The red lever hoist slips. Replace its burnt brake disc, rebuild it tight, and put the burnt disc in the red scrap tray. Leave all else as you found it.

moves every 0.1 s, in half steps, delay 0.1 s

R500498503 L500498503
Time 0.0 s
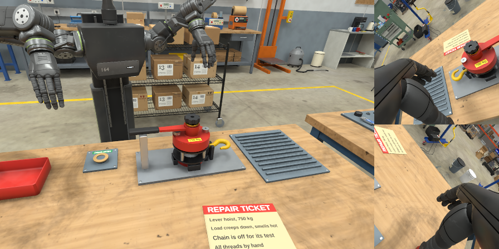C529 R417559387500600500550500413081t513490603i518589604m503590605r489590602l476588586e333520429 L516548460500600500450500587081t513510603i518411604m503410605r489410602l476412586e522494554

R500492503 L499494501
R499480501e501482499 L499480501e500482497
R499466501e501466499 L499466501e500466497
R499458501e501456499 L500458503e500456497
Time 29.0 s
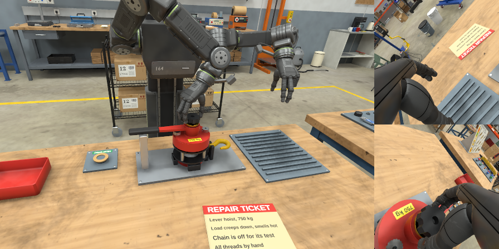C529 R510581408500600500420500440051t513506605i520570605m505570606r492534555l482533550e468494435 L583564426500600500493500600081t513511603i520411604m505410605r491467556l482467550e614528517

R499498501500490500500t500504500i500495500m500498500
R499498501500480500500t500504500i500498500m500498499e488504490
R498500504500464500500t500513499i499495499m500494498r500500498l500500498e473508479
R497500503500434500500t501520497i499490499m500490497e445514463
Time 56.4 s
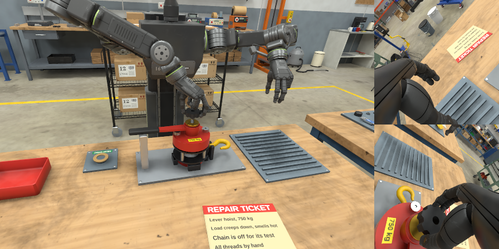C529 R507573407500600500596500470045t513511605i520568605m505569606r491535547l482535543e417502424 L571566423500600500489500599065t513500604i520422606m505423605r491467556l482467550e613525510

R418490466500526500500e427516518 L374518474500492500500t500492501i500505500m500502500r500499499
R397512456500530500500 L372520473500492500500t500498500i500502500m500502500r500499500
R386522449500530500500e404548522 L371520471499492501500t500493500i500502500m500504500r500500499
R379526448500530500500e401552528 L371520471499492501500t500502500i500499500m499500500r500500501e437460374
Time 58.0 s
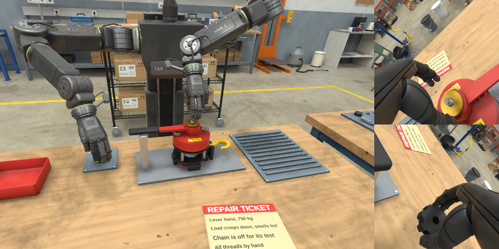C529 R440603377500600500559500419045t513511605i520568605m505569606r491535547l482535543e375532443 L509576408500600500475500597060t513497605i520424606m505424605r491466556l482467550e568500456

R447598478500516500500 L500500503
R471590489
R489574497t503522496r500501499
R499552501
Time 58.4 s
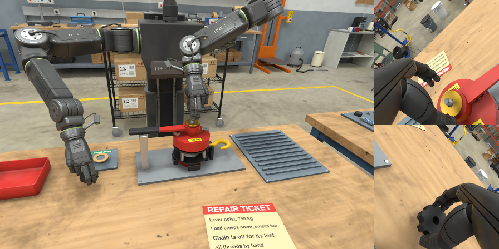C529 R433618374500600501553501415045t513511605i520568605m505569606r491535547l482535543e376537441 L509576408500600500475500597060t513497605i520424606m505424605r491466556l482467550e568500456

R503534503
R501520501
R501508501
hold
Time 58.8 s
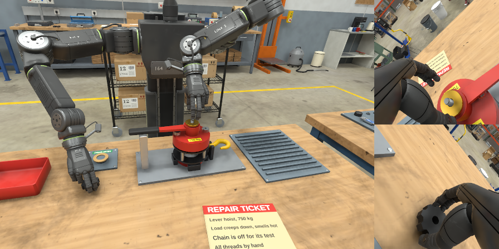C529 R433623374500600500553500415045t514510605i520568605m505568606r491536547l482535542e378539440 L509576408500600500475500597060t513497605i520424606m505424605r491466556l482467550e568500456

hold
Rt500522496
hold
R503498503 L503498503
R506496503 L506498503
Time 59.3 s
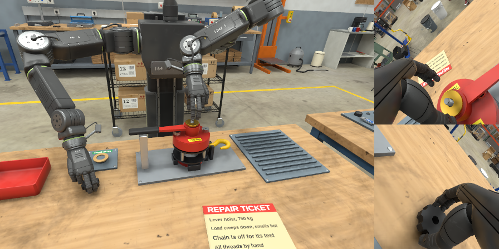C529 R433623374500600500553500415045t514510605i520568605m505568606r491536547l482535542e378539440 L509576408500600500475500597060t513497605i520424606m505424605r491466556l482467550e568500456

hold
hold
hold
hold
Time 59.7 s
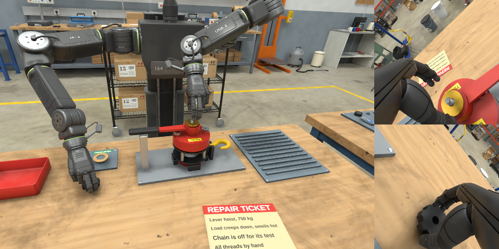C529 R433623374500600500553500415045t514510605i520568605m505568606r491536547l482535542e378539440 L510576408500600500475500597060t513497605i520424606m505424605r491466556l482467550e568500456

R501498501499502501500t500514498i499492499m500493499 L501524501
R501498501499504501500t500503500i500498500m500498500 L501546501497500500500
R501498501500506500500t500499500i500501500m500501500 L501556501
R501494501500508500500t500499500i500502500m500502500 L501544504
R501478504t500499500i500502500m500502500 L501526504500500500500
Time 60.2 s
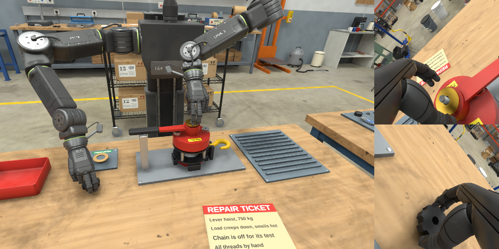C529 R434623373500600500552500414049t514508605i520569606m505569606r491536547l482535542e378540440 L510583408500600500475500597060t513497605i520424606m505424605r491466556l482467550e568504454

R501454504t500498500i500503500m500502500
R502424509t500494500i500506500m500505500r500500501l500500501
R505400514500502500500t500495500i500504500r500498505l500498504
R507384529500504500500t499497500r500499504l500499503
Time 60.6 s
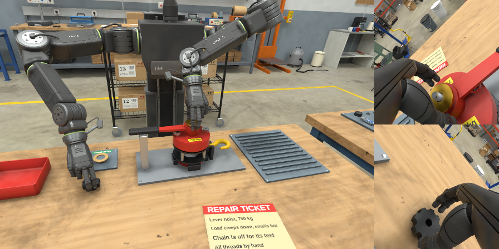C529 R434615374499600500550500413057t514505605i520574606m505573606r491536547l482535543e375537443 L510585408500600500475500597060t513497605i520424606m505424605r491466556l482467550e567505453

R509376540500506500500r500498504l501498505e471472543
R512374549500508500500r500500504e471474545
R513372553500508500500l501499503
R514374554501508499500r500500503
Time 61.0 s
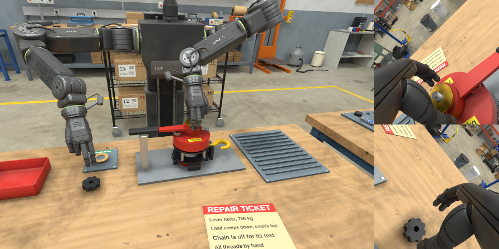C529 R435595380500600499546499411060t513503605i520575606m505575606r492534553l482533548e369533451 L510585408500600500475500597060t513497605i520424606m505424605r491466556l482467550e567505453

R513378553503508500500l500500501
R511396547503508500500l500500501
R508416539
R506448524
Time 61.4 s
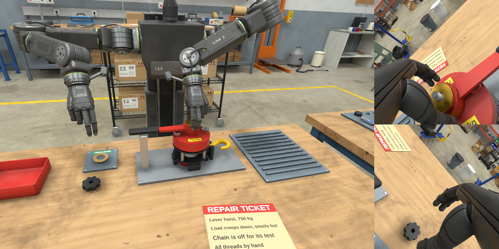C529 R437576388500600500542500409060t513503605i520575606m505575606r492534555l482533550e367531456 L510585408500600500475500597060t513497605i520424606m505424605r491466556l482467550e568505453

hold
R503492506
hold
R503498503
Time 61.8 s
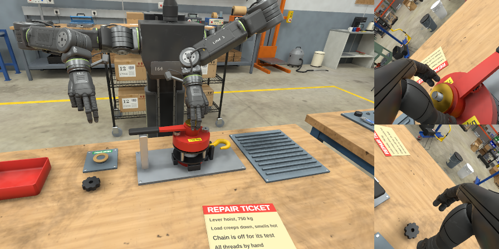C529 R437572390500600500541500409060t513503605i520575606m505575606r492534555l482533550e367531456 L510585408500600500475500597060t513497605i520424606m505424605r491466556l482467550e567505453

hold
Lt500496500i500504500m500505500
hold
Li500504500m500505500
Lt500497500i500504500m500505500
Lt500497500i500504500m500505500
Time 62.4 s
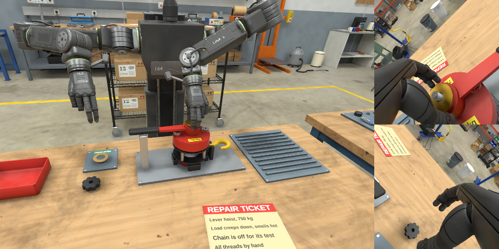C529 R437572390500600500541500409060t513503605i520575606m505575606r492534555l482533550e367531456 L510585408500600500475500597051t513493605i520429606m505430605r491466556l482467550e567505453

Lt500497500i500505500m500505500
Lt500497500i500505500m501500500
Lt500501500i500505500m500499500
Lt500496500i500501500m500503500r500500499
Lt500493499i500502499m500505499r500500498l500500499
L503484503t500492499i499503499m500506499r500500497l500500498
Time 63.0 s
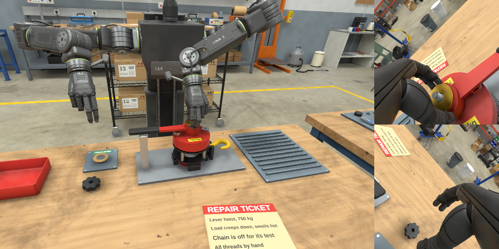C529 R437572390500600500541500409060t513503605i520575606m505575606r492534555l482533550e367531456 L510585408500600500475500597046t513491605i520433606m505432606r491466556l482467550e568505453

L503454503t500492499i499505499m500506499e502470517
L510434502t500492499i499506500m500507499r500500498l501500498
L526436498t500490499i500506500m500507499r500500498
L550466495t500488499i500506500m500507499l501499498
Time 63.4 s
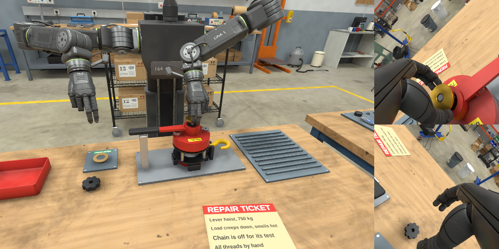C529 R437572390500600500541500409060t513503605i520575606m505575606r492534555l482533550e367531456 L510578408500600500475500597041t513489604i520435605m505435605r492466553l482467547e569500457

L576504488t500486498i500506499m500508498r500499498
L596534483t501484498i499507499m500509498
L608552482t501483498i499508499r500499498l500500499e568536527
L614558483t501482497m499510498l500500498e569542532
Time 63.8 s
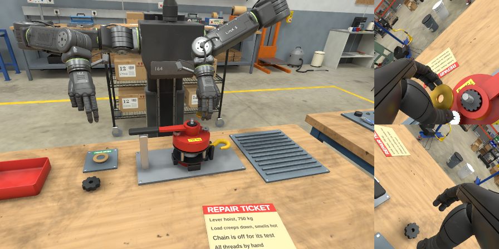C529 R437572390500600500541500409060t513503605i520575606m505575606r492534555l482533550e367531456 L522579406500600500475500597040t513488604i520436605m506435605r492465551l482466546e580504462

L616560481t501481496i499509498r500499498e575558535
L617560483t502480496m499511497l500499499e583582541
L618560481t502479496i499510498m500512497r500499498l500499499e577586543
L620562480t502478495m500512496e566574546
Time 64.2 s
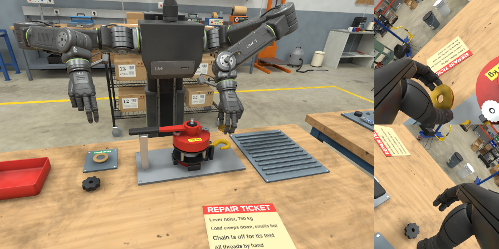C529 R437572390500600500541500409060t513503605i520575606m505575606r492534555l482533550e367531456 L541589402500600500475500597039t513488604i520436605m505436606r492465549l482465544e593515468

L618562481e556570547
L617560480e545566540
L617560480
L616560481e531554537
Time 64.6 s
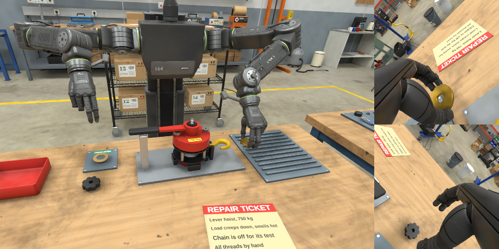C529 R437571390500600500541500409060t513503605i520575606m505575606r492534555l482533550e367530456 L563601398500600500475500597039t514488604i520436605m505436605r492464548l482465543e601526475

L614562483e521550526
L600568485t500478496l500500499
L576574488
L546574494
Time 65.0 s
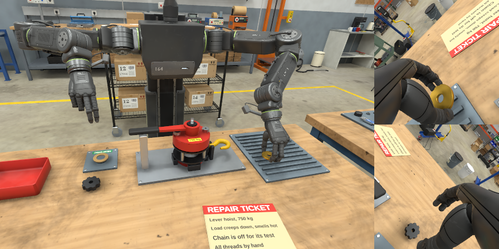C529 R437571390500600500541500409060t513503605i520575606m505575606r492534555l482533550e367531456 L579610395500600500475500597039t513488604i520437605m505436605r492464548l482465543e604533479

L521564497
L504542499
L500522500
hold
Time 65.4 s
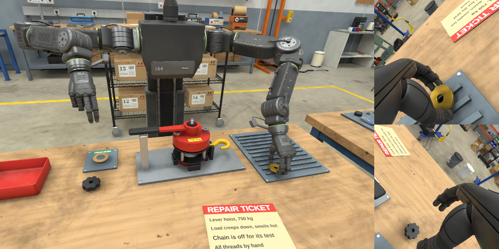C529 R437572390500600500541500409060t513503605i520575606m505575606r492534555l482533550e367531456 L583621395500600500475500597039t513488605i520437605m505436605r492464547l482465542e603538477

hold
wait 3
L499498501
L497498503
hold
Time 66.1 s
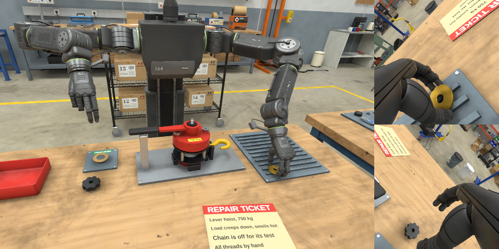C529 R437572390500600500541500409060t513503605i520575606m505575606r492534555l482533550e367531456 L583621395500600500475500597039t513488605i520437605m505436605r492464547l482465542e603539477

hold
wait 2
R506498503500502497500
R518496508503504489500
R536492513511508476500
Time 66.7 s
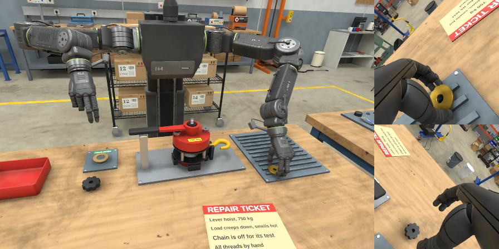C529 R438571390502600501541500409060t513503605i520575606m505575606r492534555l482533550e367531456 L583621395500600500475500597039t513488605i520437605m505436605r492464547l482465542e603539477

R560486521519512461500
R581478529528518448500e509486483
R602468537540526434500e517480477
R617454542553532422500e517478474
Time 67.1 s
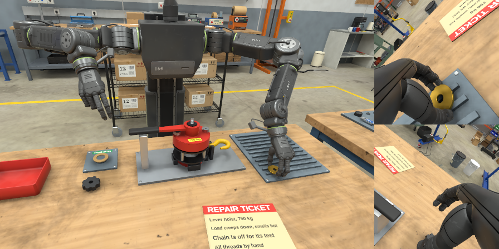C529 R451568394528595513533504406060t513503605i520575606m505575606r492534555l482533550e368529454 L583621395500600500475500597039t513488605i520437605m505436605r492464547l482465542e603538477

R628438548568540411500e520482471 Lt500477495
R634420549585546403500e524478467
R634404546602552399500e527478464
R629388537621558395500e529478463
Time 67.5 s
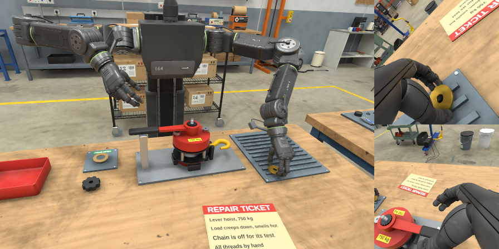C529 R474556403575557534518533407060t513503605i520575606m505575606r492534555l482533550e372525448 L583621395500600500475500597039t512488604i520437605m505436605r492464547l482465542e603539477

R616378524639562395500e533476462
R602376505659564396500e539474459
R584384486675564398500
R567400463687566403500
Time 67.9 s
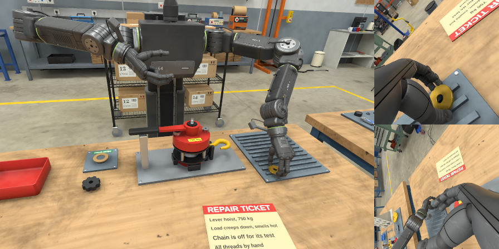C529 R493533404596478515527584453060t513503605i520575606m505575606r492534555l482533550e377520442 L583621395500600500475500597039t512488604i520437605m505436605r492464547l482465542e603539477

R552428447698564406500
R540460437704564409500 L499498501
R527496435707566412500e549480461
R518530440705568413500e553476463
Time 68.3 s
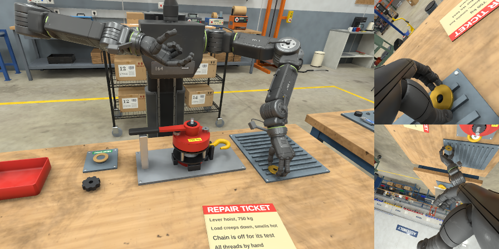C529 R500524392567459438569565532060t513503605i520575606m505575606r492534555l482533550e385516436 L583621395500600500475500597039t512488604i520437605m505436605r492464547l482465542e603539477

R509560454699574416500e553476466
R503582470689580420500e555472469
R496596490679584426500e555476471
R491602508663590433500e552476474
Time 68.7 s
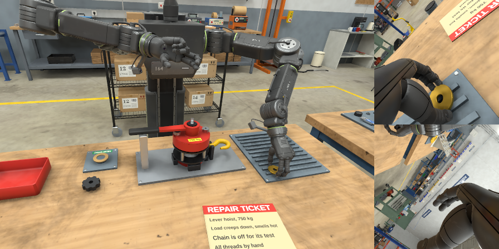C529 R500538384527532409596485523060t513503605i520575606m505575606r492534555l482533550e393512431 L583621395500600500475500597039t512488604i520437605m505436605r492464547l482465542e603539477

R485604525647594442500e554480476
R480600537630598452500e551480478
R474590545614598461500e548482481 Lt502477495
R471578551596594472500e546480485
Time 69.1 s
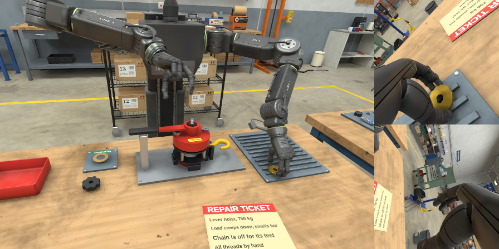C529 R497556390506587450580466450060t513503605i520575606m505575606r492534555l482533550e401509427 L583621395500600500475500597039t512488604i520437605m505436605r492464547l482465542e603539477

R469566552579588480500e540484488
R471554551564580487500e536486489
R472544547550568492500e532490490
R476532538538556498500e526490493
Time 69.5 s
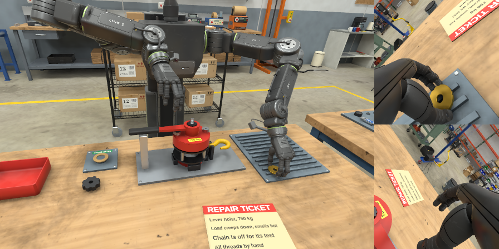C529 R492567399501599488544488411060t513503605i520575606m505575606r492534555l482533550e407507425 L583621395500600500475500597039t512488604i520437605m505436605r492464547l482465542e603539477

R480522532527542500500
R486512521517528501500
R492506512
hold
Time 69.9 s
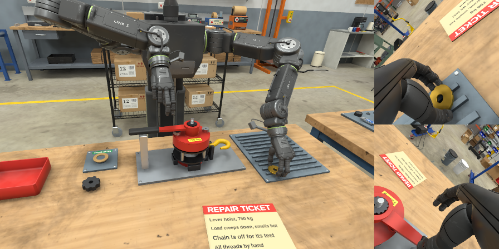C529 R489570403500600500525500403060t513503605i520575606m505575606r492534555l482533550e409506425 L583621395500600500475500597039t512488604i520437605m505436605r492464547l482465542e603539477

hold
hold
Lt503478495
hold
R496498501
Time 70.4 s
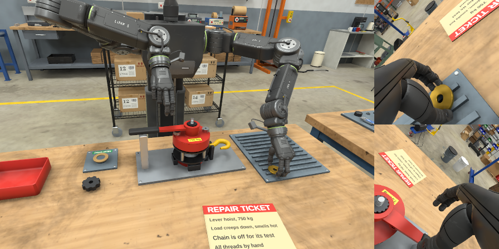C529 R489570403500600500525500403060t513503605i520575606m505575606r492534555l482533550e410506425 L583621395500600500475500597039t513488604i520437605m505436605r492464547l482465542e603539477

hold
R496500501
hold
Lt500478495i498510498m501512497
hold
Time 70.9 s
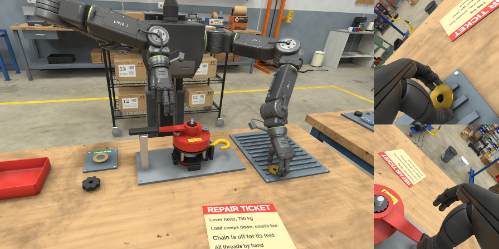C529 R489570403500600500525500403060t513503605i520575606m505575606r492534555l482533550e409507425 L583621395500600500475500597039t514488604i520437605m505436605r492464547l482465542e603539477

hold
R497520503t500504500i500496500m500495500e509498498 L499498501500502500500t500487498i500506499m500507498
R497544503t500509500i500490500m500490500e517498495 L499498501500504500500t501499500i500501500m499501500
R497572503t500511500i500489500m500489500e523512487 L499498501500506500500t501501500i500499500m499499500
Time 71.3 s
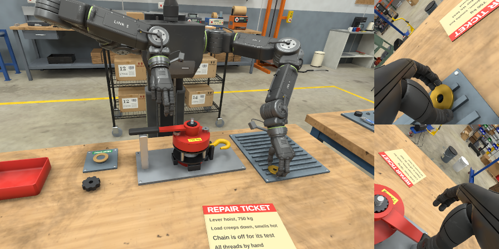C529 R489572403500600500525500403056t513505605i520573606m505573606r492534555l482533550e410506424 L583621395500600500476500597040t513489604i520436605m506436605r492464547l482465542e603539477

R497586503500502500500i500496500m500495500e524530478 L500496503500508500500t501501500i500498500m499498500
R498582504t500503500i500497500m500497500e522540477 L500486503t500501500i500498500m500498500
R498568504t500499500m500498500e517538480 L500470503t500502500i500497500m500497500
R498542504t500504499i499495499m500495498r500500499l500500499 L498442507t500506500i500492500m500493500r500501502l500500501
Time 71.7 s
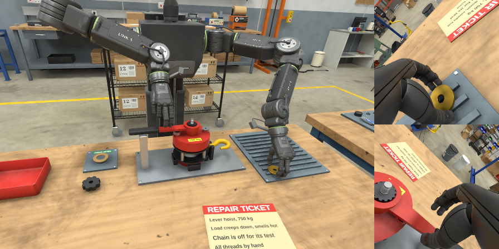C529 R489585403500600500524500403039t513514605i520565606m505565606r492534555l482533550e414511421 L583620395500600500479500598044t514491604i520434605m505433605r492464547l482465542e604537478

Rt500501500i500499500m500499500r500500501l500501500 L498418513500502500500t499507500i500491500m500491500r500501503l500502504
Rt500501500m500501500l500500501 L499402528500506500500t499505500l500501503
Rr500500501l500500501 L499394541500510500500r500501506l501501505e527464562
L502392552500512500500
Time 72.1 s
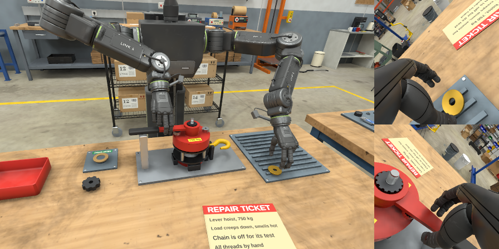C529 R489589403500600500524500403036t513515605i520563606m505563605r492534556l482533550e414513420 L583607397500600499481501598060t513497604i520425605m505425606r492465550l481466546e607531485

L503392557501512499500l501501503
L502394558501512499500
L500398557503512500500r500500501l500500501
L499414550501512501500l500500501
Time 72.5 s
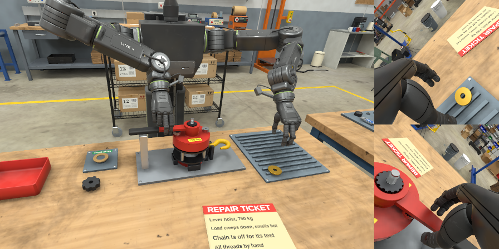C529 R489589404500600500524500403037t513515605i520563606m505564605r492534556l482533550e414513421 L584590406501600499487501599060t513498604i520425605m505424605r492466555l482467549e611527498

L500432538501510501500
L500458524
hold
hold
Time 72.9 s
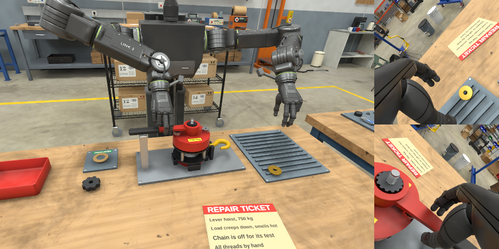C529 R489589404500600500524500403037t513515605i520563606m505564605r492534556l482533550e414513421 L584579412500600499492501600060t513498604i520425605m505424605r492466556l482467550e612526504

hold
hold
L472496501500504503500i500499500
L443496500500508508500
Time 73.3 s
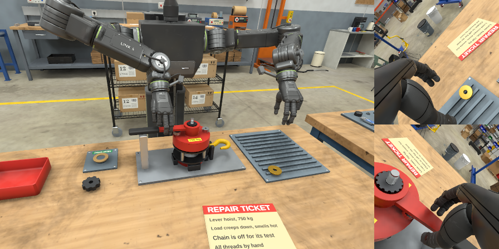C529 R489589403500600500524500403037t513515605i520563606m505564605r492534556l482533550e414513421 L584579412500600500493500600060t513498604i520425605m505424605r492466556l482467550e612526504

L411494497499512517500e492488467
L388494496500514521500e489484458
L377492496500516524500e487482453
L373494497500518524500e483488445
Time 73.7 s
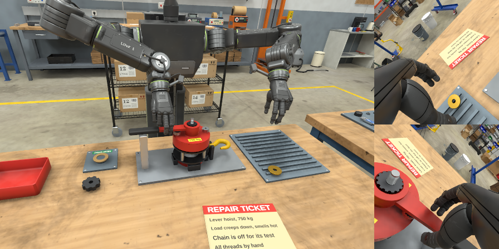C529 R489589403500600500524500403037t513515605i520563606m505564605r492534556l482533550e414513420 L570578411491600500499500600061t513498604i520424605m505424605r492466556l482467550e611524498

L373494497502518526500e481488444
L371492498502518526500e477490439
L370492497502518526500e473492435
L371492495502518526500e471498432
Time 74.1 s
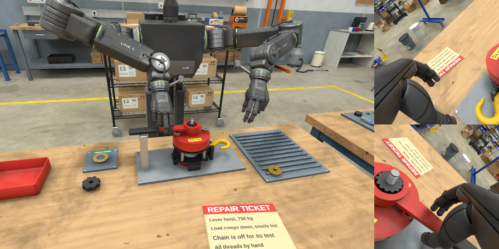C529 R489589403500600500524500403037t513515605i520563606m505564605r492534556l482533550e414513420 L548577410478597502509500600061t513498604i520424605m505424605r492466556l482467550e607522489

L371494495503518527500e465498429
L371494495504518526500
R499500501 L374496496504516526500
L383500496505516523500
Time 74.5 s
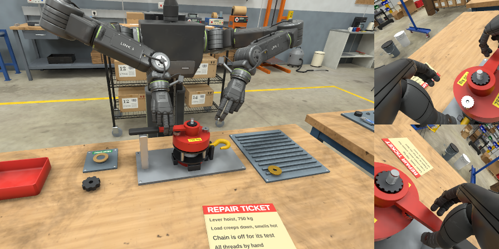C529 R489589403500600500524500403037t513515605i520563606m505564605r492534556l482533550e414513421 L527576409465593507520500598061t513498604i520424605m505424605r492466556l482467550e601521477

L404522495505512520500
L431544498502510514500
L460558498e480534467
L482558501e490532480
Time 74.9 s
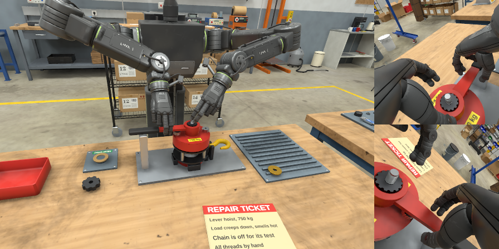C529 R489589403500600500524500403037t513515605i520563606m505564605r492534556l482533550e414513421 L511580408456589513527499596061t513498604i520424605m505424605r492466556l482467550e596526468

L494548503e496522490
L500534503e496520493
L500518503
hold
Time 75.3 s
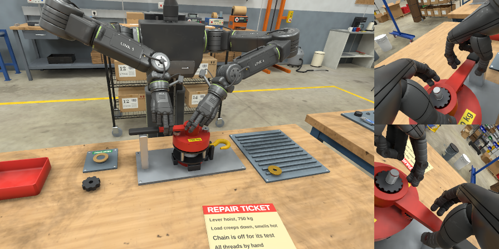C529 R489589403500600500524500403037t513515605i520563606m505564605r492534556l482533550e414513420 L510588408455589513527500596061t513498604i520424605m505424605r492466556l482467550e595529467

hold
hold
Rt500504500i500496500m500497500 Lt500497500i500503500m500503500
Rt500506500i500494500m500495500 Lt500495500i500505500m500505500
Ri500494500m500495500 Lt500495500i500505500
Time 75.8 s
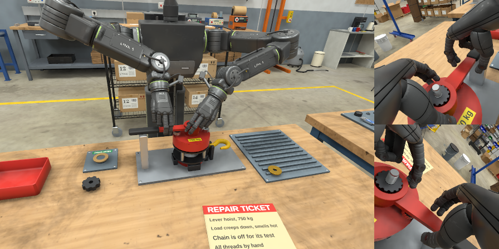C529 R489589403500600500524500403031t513517605i520560606m505562605r492534556l482533550e414513420 L510589409455589513527500596056t513495604i520426605m505426605r492466556l482467550e595529467

Rt500505500i500494500m500495500 Lt500495500i500505500m500505500
Rt500505500i500494500m500495500 Lt500495500i500505500m500505500
Rt500505500i500494500m500495500 Lt499500500i500501500m500500499
Rt500505500i500499500m500494500 Lt500492500i500503500m500503499r500500499
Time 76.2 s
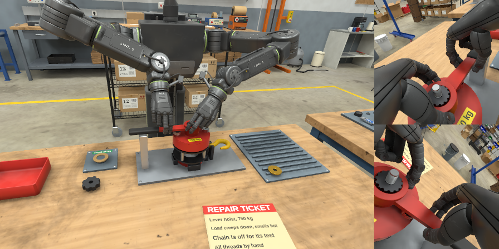C529 R489589403500600500524500403021t513522605i520555606m505556606r492534556l482533550e414513420 L510589408455589513527500596050t513493604i520430605m505429606r492466556l482467550e595529467

Rt500500499m500494499 Lt501484499i499507500m500507499r500500497l500500498
Rt500506498i499494498m500498498r500500499 Lt502477497i499510499m500511498
Rt501514496i498489497m500495497r500500498l501500498 Li499510499l501500498
Rt502522493i498487496m500492496r500500497 Lt502478496i499511499m500512498r500500498l501499498
